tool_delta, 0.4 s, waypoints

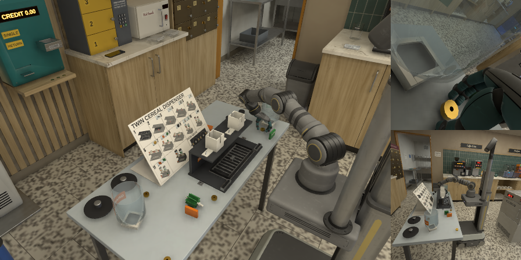R 363 873 1254, 0 100 0, 93 0 -36, 34, tips 13 16 105, 20 62 105, 5 62 105. Base. Camera 887, -1 57 82, 100 1 0

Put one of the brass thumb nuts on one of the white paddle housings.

R500500500500500500471t500512498i499491499m500491499 B500500500
